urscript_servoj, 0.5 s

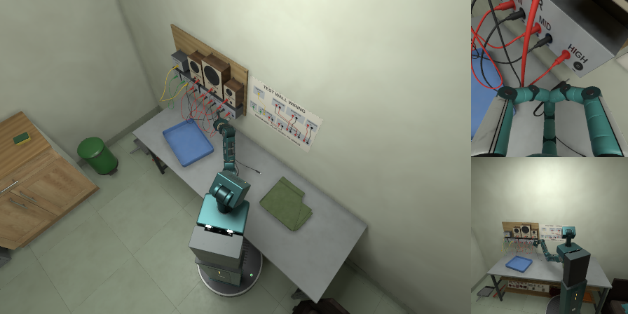R joints -14 51 93 29 -84 110, 712 190 288, 73 3 -68, -11 -98 -16, 0, tips 0 -7 138, 6 4 136, -9 5 138. Torso joints 555. Base. Camera -314 -129 1620, 50 12 -86, 22 -98 0
servoj([-0.2410, 0.8936, 1.6214, 0.5144, -1.4625, 1.9177])
rq_move(255)
set_thumb([0.000, -0.007, 0.138])
set_index([0.006, 0.004, 0.136])
set_middle([-0.009, 0.005, 0.138])
set_torso([0.555])
set_base([0.000, 0.000, 0.0000])

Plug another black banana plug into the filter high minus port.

servoj([-0.1867, 0.9514, 1.4912, 0.6212, -1.4517, 1.8681])
rq_move(247)
set_thumb([0.000, 0.010, 0.125])
set_index([-0.010, -0.005, 0.121])
set_middle([0.009, -0.005, 0.120])
set_base([0.000, 0.000, 0.0002])
